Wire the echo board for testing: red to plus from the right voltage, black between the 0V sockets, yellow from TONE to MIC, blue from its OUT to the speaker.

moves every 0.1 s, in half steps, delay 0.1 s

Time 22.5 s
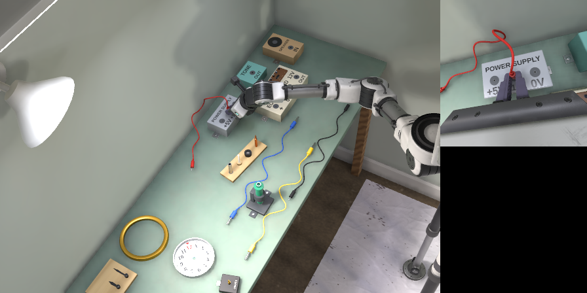C554 R468904581445576534552500585010e591865562

R502494499
hold
hold
R502494499500500500518
hold
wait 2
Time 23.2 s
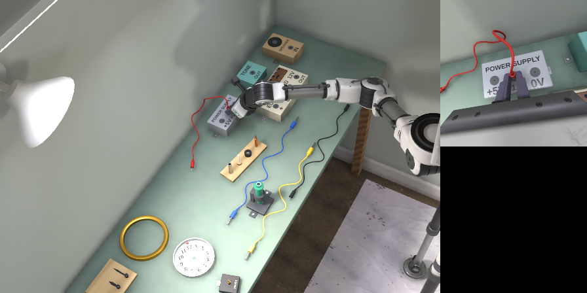C554 R468903581445576534552500585027e591865562

hold
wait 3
R502500499 B501500500
R505500497 B503499500
R511502492 B506499500
R517502490 B509498500
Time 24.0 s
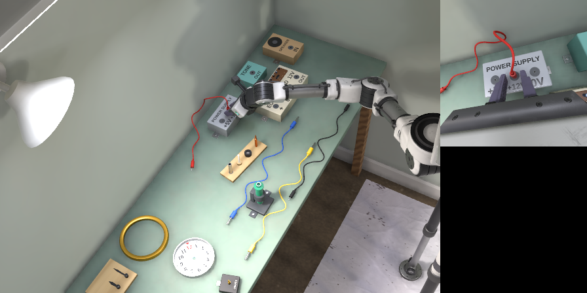C554 R468903581444576534552500585028e591865563

R522502489 B512498500
R524500485e523500505 B514497500
R526502484 B515497500
R526502484 B515497500
R522500487 B514497501
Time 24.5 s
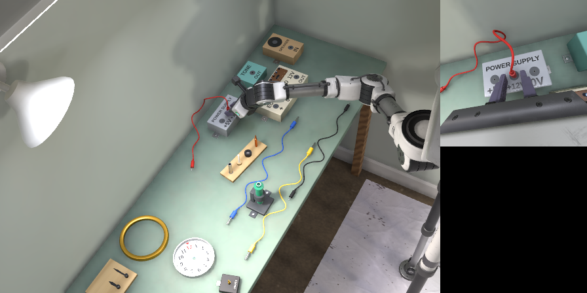C554 R468903581445576534552500585028e591866567

R521500488 B512497501
R516500488 B509498500
R513500494 B506499500
hold
hold
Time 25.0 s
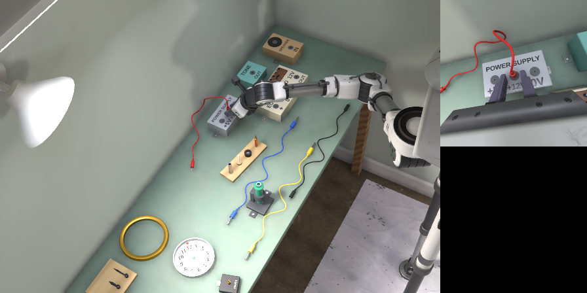C554 R468903581444576534552500585028e591868569

hold
hold
hold
R508492494500500500517
R521482488
R536466475497502500500
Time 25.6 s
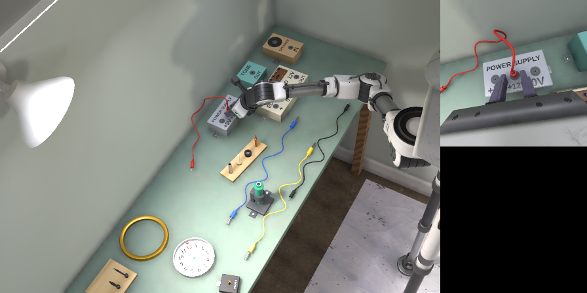C554 R469902580444576534552500585030e592867570

R542458465493506497500
R524468461479514495500
R499488464467522492500e463488499
R476506466457530488500
R466510465454532486500
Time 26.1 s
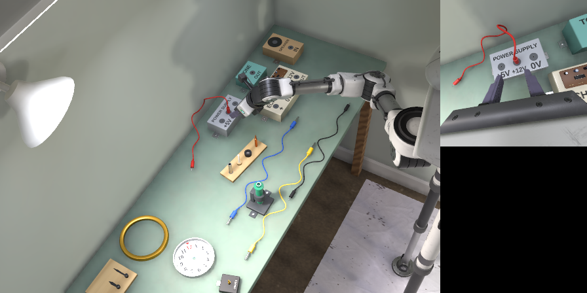C554 R474896572451583527562511578045e588865570

R462512463451534486500
R462510463452534488500
R460510465452534488500
R460510465452534488500e437496476
R460510465452534488500
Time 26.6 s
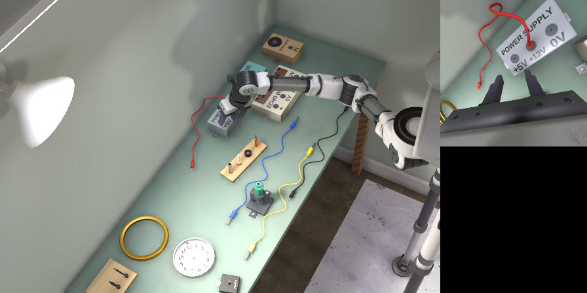C554 R465898563467594502583529547045e570866564

R460508465452534488500
R459508463452534488500
R459506463452534488500
R457504464452536488500
R457504464452534488500
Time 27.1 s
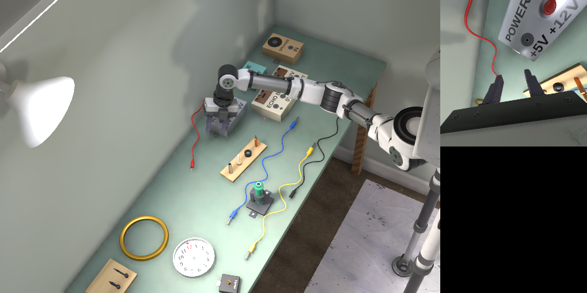C554 R454900554474592471595530507045e556866557

R455504464452534488500
R456504465452534488500
R457502467453534489500
R461502469456532490500
R464502474461526491500
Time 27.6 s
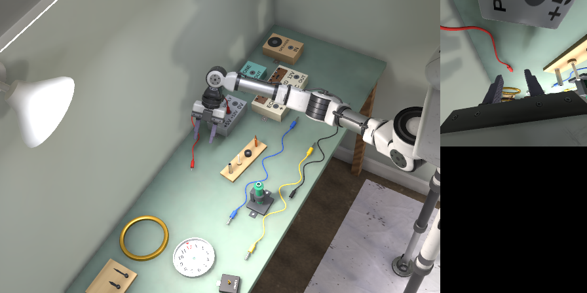C554 R444901545470577444594514469045e545866548

R471502479470522492500
R478500486479516495500
R486500490486510498500
hold
R499500498497502500500
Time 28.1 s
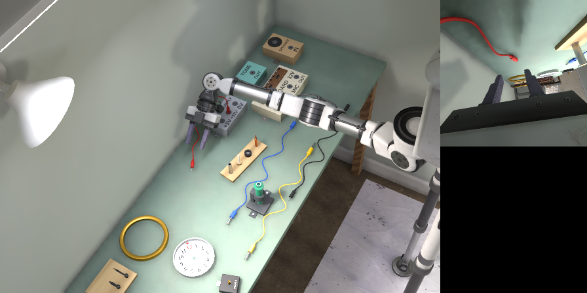C554 R438901541465566433589500454045e541865544

R500500500
hold
hold
hold
R497506492500500500488
R496514483
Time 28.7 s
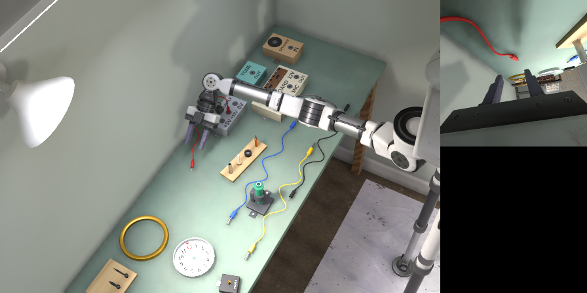C554 R438901541465565433588500453045e541866544

R492526471e502514496
R490536465
R487544465500502500500
R490546468
R492542479
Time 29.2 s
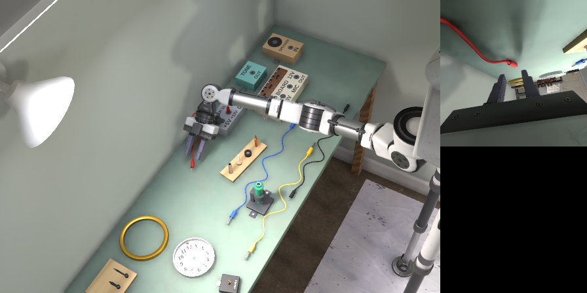C554 R435910533464565433588500453033e541871542

R496534488
R497526495
R499516498
R500508500
hold
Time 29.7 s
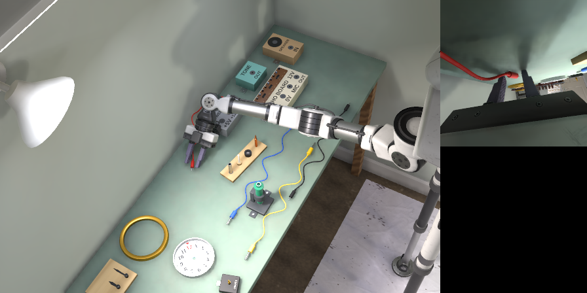C554 R435915531464565433588500453033e540872540

hold
R500502500
R500496500502500499467
hold
hold
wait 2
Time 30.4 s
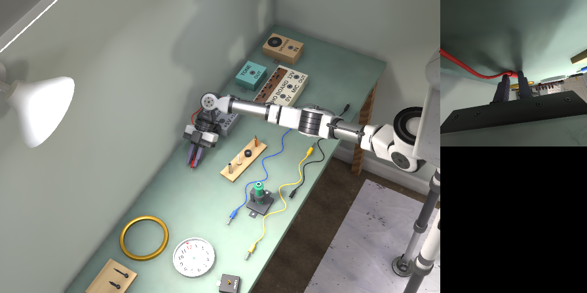C554 R435915531464566433588500453012e541872540

hold
hold
R500506500
R500512500
R500514500
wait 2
